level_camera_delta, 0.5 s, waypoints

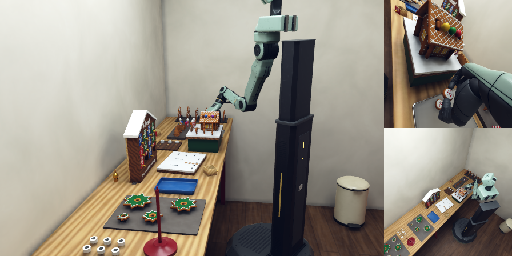R 143 665 2398, 0 100 1, -86 0 -51, 16, tips 22 31 129, 23 80 130, 8 53 81, -13 50 71. Base. Camera 1611, -1 28 96, 100 2 0

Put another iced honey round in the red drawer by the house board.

R386365449500531501498t500501499i500498499m500500500r500500500 B500500500
